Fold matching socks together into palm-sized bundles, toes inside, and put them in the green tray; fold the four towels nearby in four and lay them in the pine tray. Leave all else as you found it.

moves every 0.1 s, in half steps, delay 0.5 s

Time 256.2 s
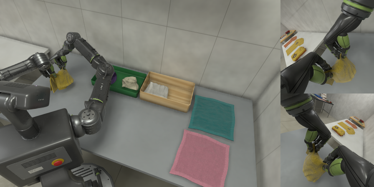C548 R380706482501598481400501504002t516537625i522552626m503555626r488547622l473549609e458680446 L372704466513599508559499420004t517468625i522449626m505448625r487453621l473451609e320666394

R477486448495530497500 L462488463494534502500
R478488450496530499500 L463488465495532504500
R478490452496528499500 L465490466497530503500e462502463
R479490456496526499500 L470490469499528502500i496523489
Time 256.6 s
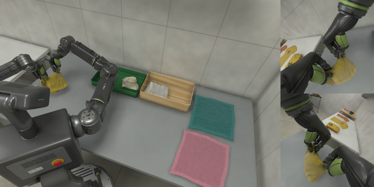C548 R375703471497597478404503527002t515537625i522552626m503555626r488547622l473549609e464680445 L363701457513599502537497407004t518468625i522449626m505449625r487453621l473451609e306667386

R483490461496522499500 L471490473497524503500
R487490468496518499500 L477490477496522501500
R488494474496516499500 L482492482498516501500
R494496485 L488496489500508500500
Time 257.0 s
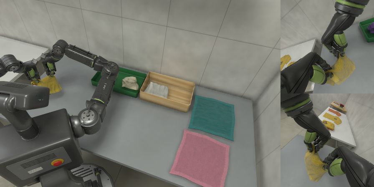C548 R370701460493597476413505548002t514537625i522552626m503555626r488547622l473549609e466677445 L355699450511599496513494401004t518468625i522448626m505449625r487453621l473451609e296669378

hold
L499498498
L500498500499500502500
hold
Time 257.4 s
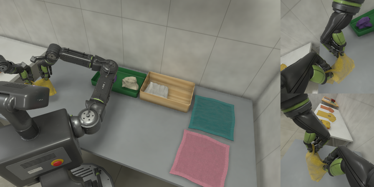C548 R365699452488596474422507562002t514537625i522552626m503556626r488547622l473549609e464674445 L349697444508599492493493400004t519467625i522448626m505449625r487453621l473451609e290670372

hold
L499498498
hold
hold
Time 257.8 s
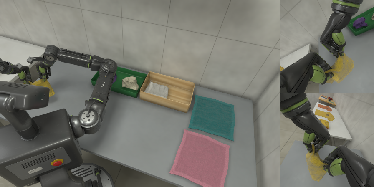C548 R364699450487596474425508565002t514537625i522552626m503556626r488547622l473549609e463673445 L347697442508599492489493401004t519467625i522448626m505450625r487453621l473451609e288671371

hold
B499498496
B494490485
B488480469
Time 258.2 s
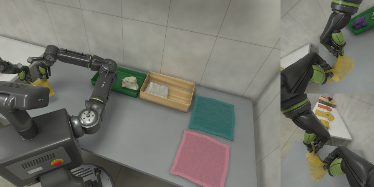C548 R364699450487596474425508565002t514538625i522552626m503556626r488547622l473549609e463673445 L347697442507599492489493401004t519467625i522448626m505450625r487453621l473451609e289670371

B482471454
B477464443
B473459435
B472458432
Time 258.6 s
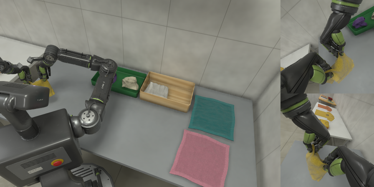C548 R365699450487596474425508565002t514538625i522552626m503556626r488548622l473549609e464673445 L348697443507599492488493401004t519467625i522448626m505450625r487453621l473451609e289670371

B472459432
Rm502489494 B475462437
B478466446
B484474459
